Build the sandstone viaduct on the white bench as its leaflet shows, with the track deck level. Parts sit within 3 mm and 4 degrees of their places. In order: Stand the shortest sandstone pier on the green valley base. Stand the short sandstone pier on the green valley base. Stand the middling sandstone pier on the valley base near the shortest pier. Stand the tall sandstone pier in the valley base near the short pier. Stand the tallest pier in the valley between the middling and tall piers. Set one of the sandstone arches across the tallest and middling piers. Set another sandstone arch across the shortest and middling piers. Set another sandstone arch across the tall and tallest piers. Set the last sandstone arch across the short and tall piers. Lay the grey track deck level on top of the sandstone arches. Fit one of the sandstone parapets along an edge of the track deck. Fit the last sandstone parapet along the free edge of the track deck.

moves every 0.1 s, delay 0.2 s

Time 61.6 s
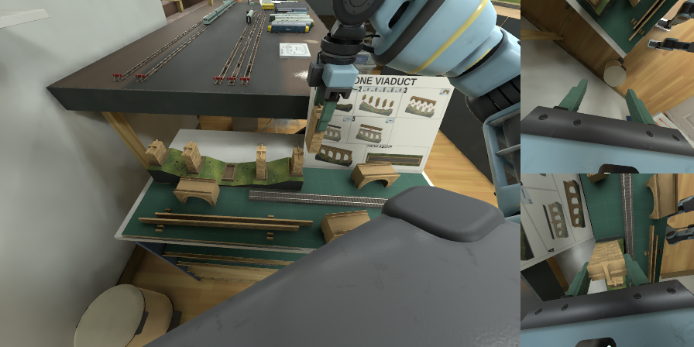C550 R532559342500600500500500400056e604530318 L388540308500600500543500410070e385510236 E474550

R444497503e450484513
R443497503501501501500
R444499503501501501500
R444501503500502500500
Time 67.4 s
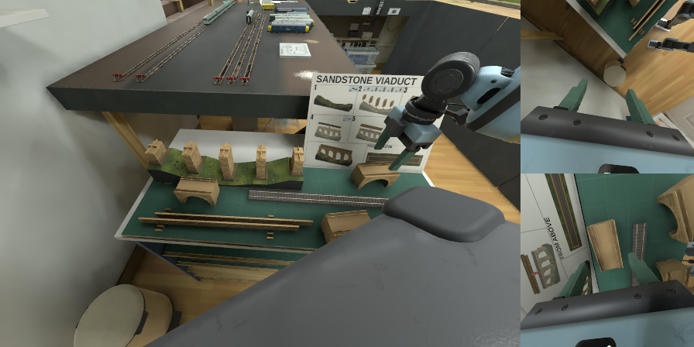C549 R590589339499600500507500400073e639541279 L388539308500600500543500410070e384510236 E474550

R500500500
R500500500
R500502500
R500510500
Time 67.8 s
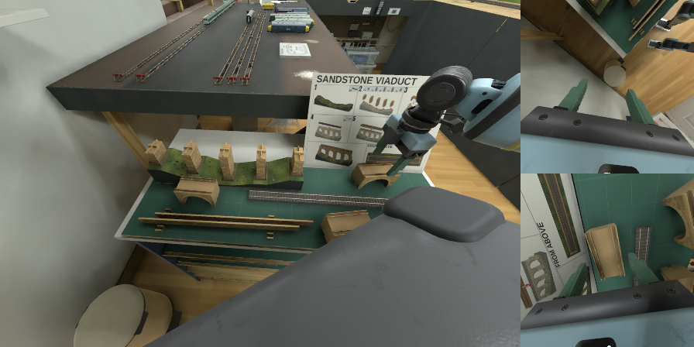C549 R591593339499600500507500400073e640541278 L388539308500600500543500410070e385510236 E474550

R500518500
R500521500
R500520500
R500514500
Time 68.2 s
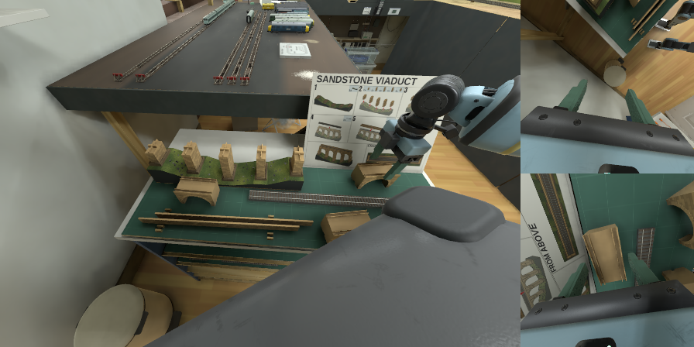C549 R591598339499600500507500400073e640541278 L388539308500600500543500410070e385510236 E474550

R500508500
hold
hold
R500500500500500500475
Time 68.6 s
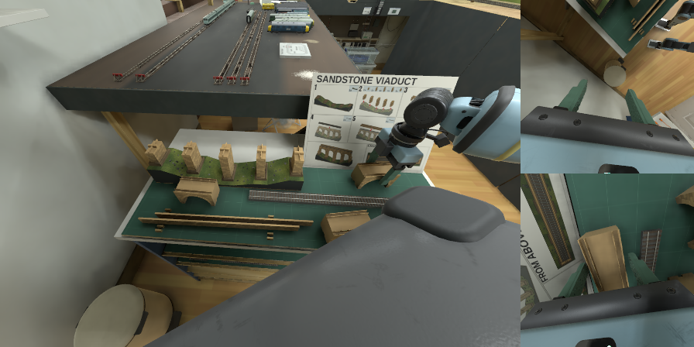C549 R591604339499600500507500400073e640541278 L388539308500600500543500410070e385510236 E474550

hold
hold
hold
R500499500
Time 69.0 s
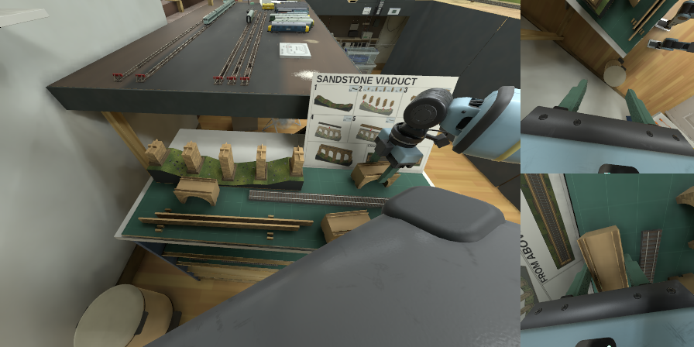C549 R591604339499600500507500400056e640541278 L388539308500600500543500410070e385510236 E474550

R500495500
R500490500500500500490
R499480500
R499470500
R499458500
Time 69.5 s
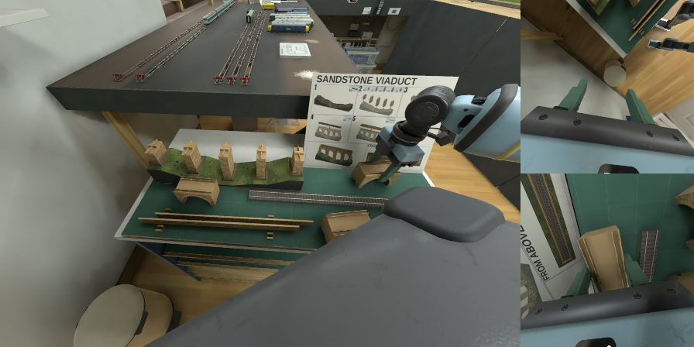C549 R591602338499600500507500400056e640541278 L388539308500600500543500410070e385510236 E474550

R497450500
R489448501500501500500
R478452501
R464463502500501500500
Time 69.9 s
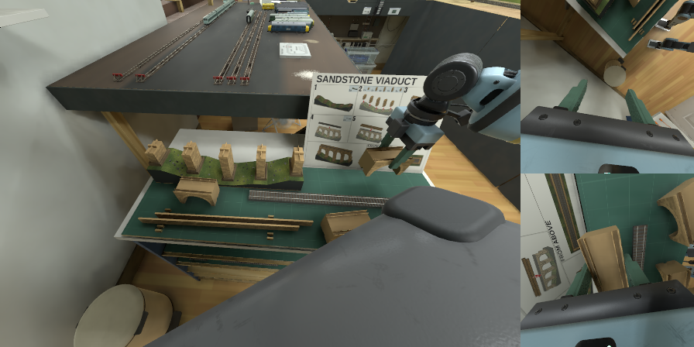C549 R590585339499600500507501400056e639540279 L388539308500600500543500410070e385510236 E474550

R454475503500502500500
R447487504e475489537 Le500499500
R445495504500502500500
R444498504
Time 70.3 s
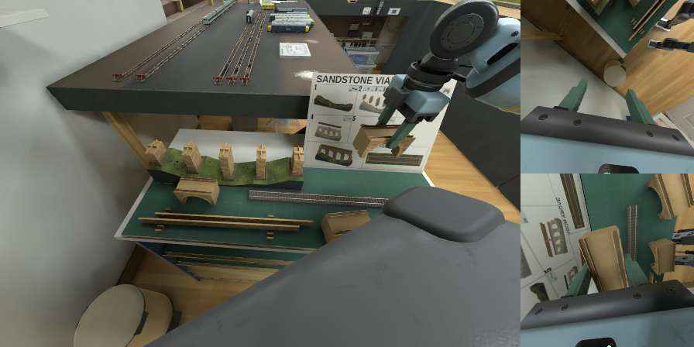C549 R576568339500600501504501400056e633538291 L388539308500600500543500410070e385510236 E474550

R444501503499501500500
R444500503500501501500
R444499503500502501500e461491531
R445499503500502500500e458490529
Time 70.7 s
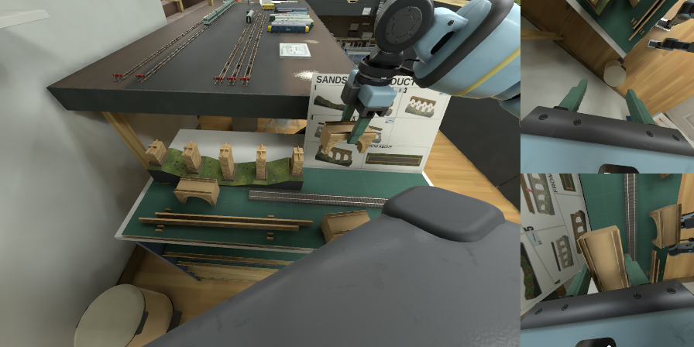C549 R552568341500600500502500400056e619534307 L388540309500600500543500410070e385510236 E474550

R445500503e455492526
R445501503500501500500e454494523
R444499504500502501500e451493520
R444499504501502501500e450493516
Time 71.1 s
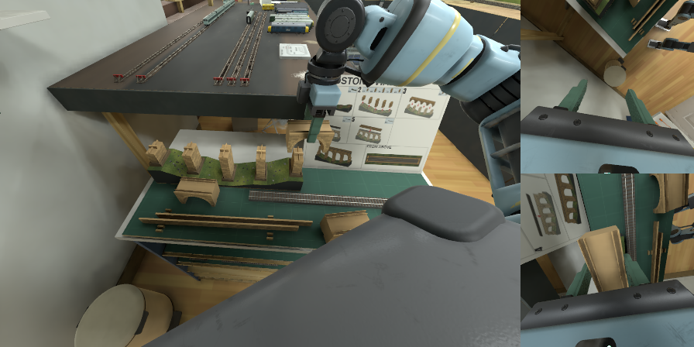C549 R528568342500600500500500400056e601530320 L388540309500600500543500410070e384510236 E474550

R444500503501502500500e448493513
R445499503
R445499504500501500500
R445500504500501500500
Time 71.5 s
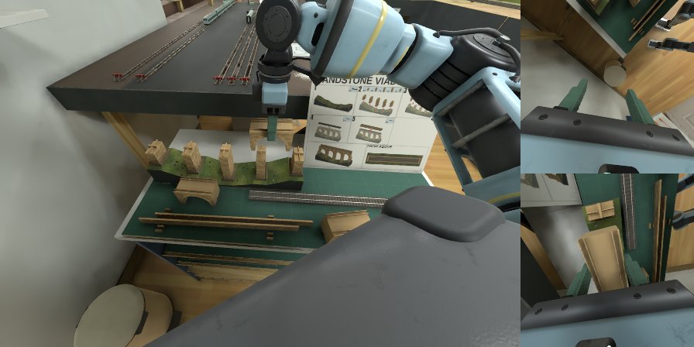C549 R504568344500600501497501400056e579527327 L388540308500600500543500410070e385510236 E474550

R444500503500502501500
R445501503e445495494
R447503503
R457506503501500500500
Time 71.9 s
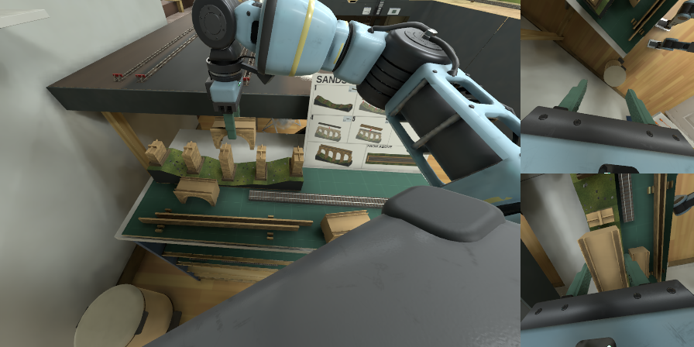C549 R480568345501600500495500400056e555526328 L388540308500600500543500410070e385510236 E474550

R470507502
R485506502
hold
hold
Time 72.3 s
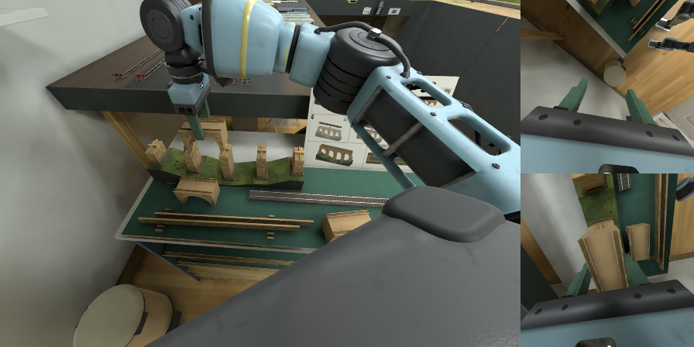C549 R462569346501600501494501400056e535526324 L389539308500600500543500410070e385509236 E474550

hold
R501503500
R501506500500500501500
R501507500
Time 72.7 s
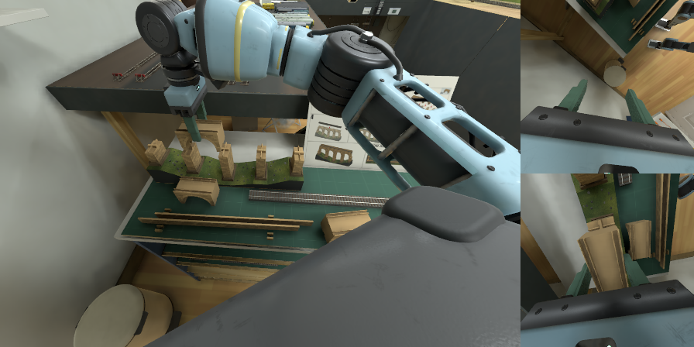C549 R460570346500600501494501400056e534526323 L388539308500600500543500410070e385509236 E474550

R501506500
R500506499
R500505500
R500503500
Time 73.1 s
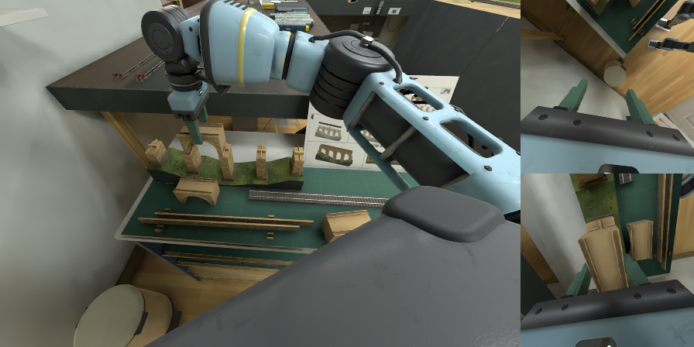C549 R461573346499600501494501400056e535528324 L388539308500600500543500410070e385509236 E474550

hold
hold
R500500500500500500514
hold
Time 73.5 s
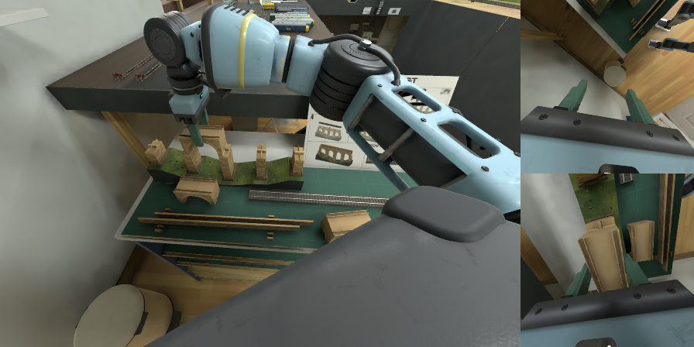C549 R461574346500600501494501400056e535529324 L388539308500600500543500410070e385509236 E474550

hold
hold
R500499500 L502500498
R500495500 L511500490e496493489
R500488499 L522500481e494485480
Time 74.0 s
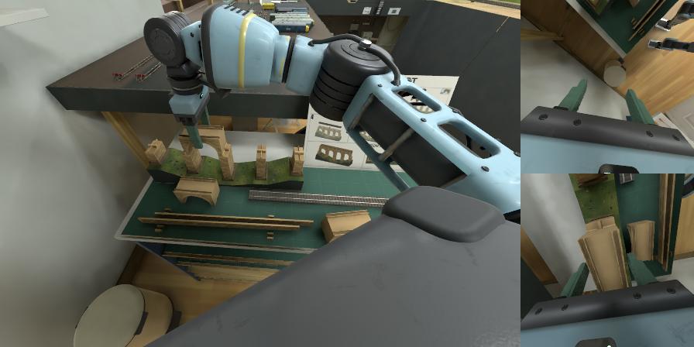C549 R461574346500600501494501400070e535529324 L388539308500600500543500410070e385509236 E474550

R499477495 L532500471e493483475
R497470489 L539501465e492489475
R492473474 L542501463499500499500e492495478
R488483461500501499503 L543500463e494496482
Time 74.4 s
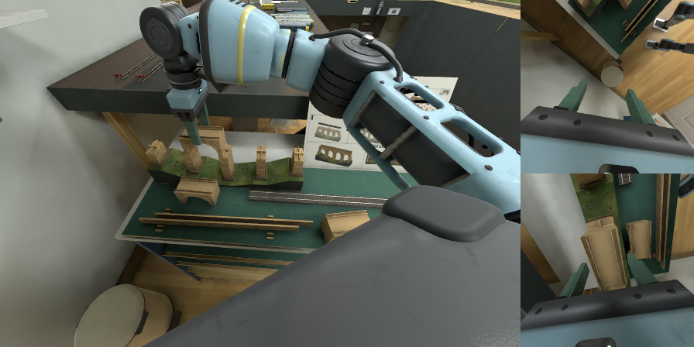C549 R461572346500600501494501400070e535526324 L395540303499600500543500410070e382505229 E474550

R487500458 L543500463e496495484
R488516461499501500500 L543501462e498493486
R491533472499501500500 L543500463e501491489
R495545485500502500500 L541500465e503491493
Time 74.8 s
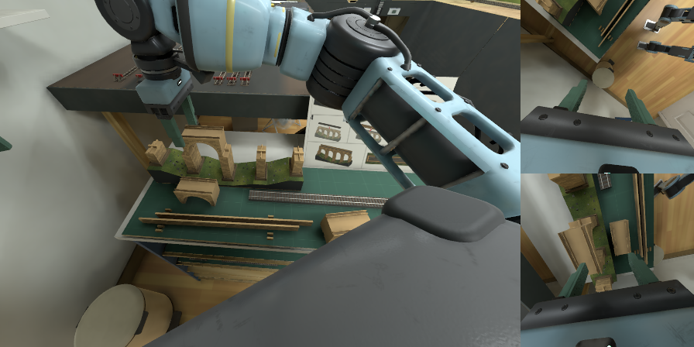C549 R457562334500600501493501400073e532522322 L413540288499600500542500409070e380503220 E474550

R498550494 L535500471e503492495
R500547499500501500500 L527499478e504492497
R501540500 L515499488e502496499
R500530500
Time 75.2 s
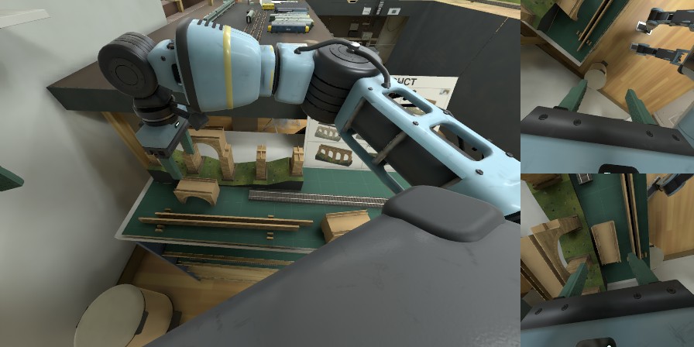C549 R453577323500600501491501400073e531530323 L431540272499600500542500409070e380499216 E474550

R500516500 L500500500
hold
R500500501
hold
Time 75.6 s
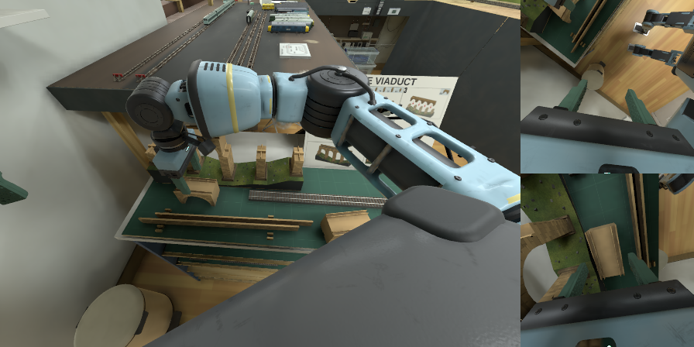C549 R454593323500600501491501400073e531537324 L436539268500600500542500409070e381498216 E474550

R500501500
R500509499
R500516500
R500519500
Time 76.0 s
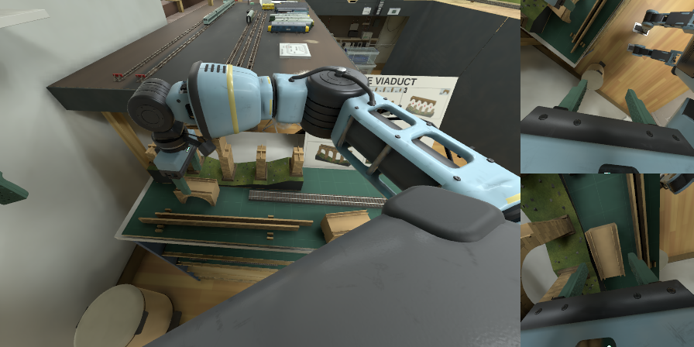C549 R454594323500600501491501400073e531538324 L436539268500600500542500409070e381498216 E474550

R500517500
R500512500
R500507500
hold
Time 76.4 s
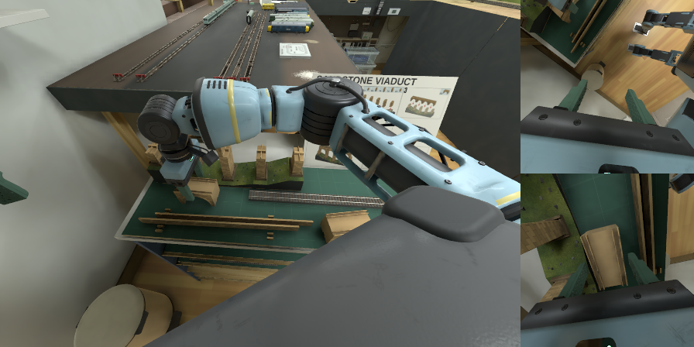C549 R454600323500600501491501400073e531542324 L436539268500600500542500409070e381498216 E474550

hold
R500500500500500500475
hold
hold
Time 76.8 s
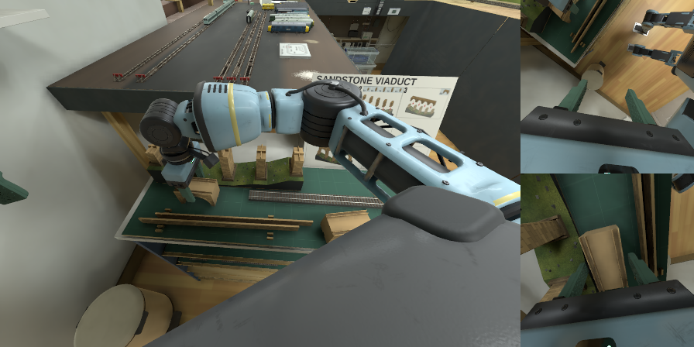C549 R454602323500600501491501400072e531543324 L436539268500600500542500409070e381498216 E474550

hold
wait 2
Re501509500
Re500516499
R501497500
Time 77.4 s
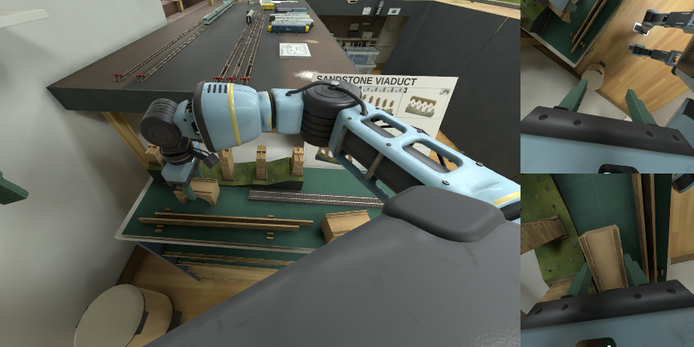C549 R454602323500600501491501400056e531543324 L436539268500600500542500409070e381498216 E474550

R501494500
R500487500
R499480500e500486501 L500500499500499500500
R499469500e498480500
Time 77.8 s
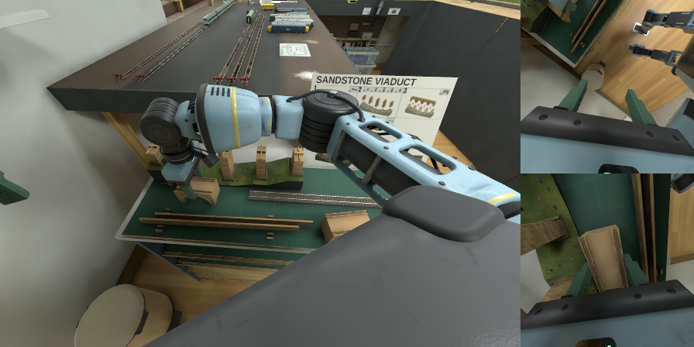C549 R454602323500600501491501400056e532547324 L436540268500600500542500409070e381498216 E474550

R500459500e500477500 L500500500
R500451500e500475499
R501451500e497474497
R499447501500499500500e496472495
